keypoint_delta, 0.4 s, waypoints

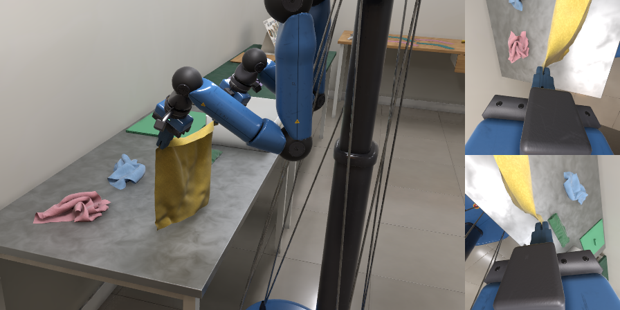R -26 506 1517, -46 87 15, -70 -46 54, 2. L -171 506 1292, -32 87 37, 78 47 -42, 2. Base. Camera 1612, 2 38 92, 100 -4 0

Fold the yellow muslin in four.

R494521505500500499506505494 L489520505511504497504501502 B500500500
